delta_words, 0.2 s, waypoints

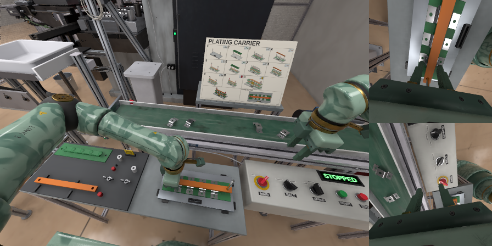R 360 379 243, 0 100 0, -16 0 -99, 41. L -34 528 204, 0 100 0, -15 0 -99, 33. Base. Head 9 46. Camera 1373, 0 72 70, 100 0 0

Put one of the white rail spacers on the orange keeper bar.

R right 0 L up 3 near 1 B500500500
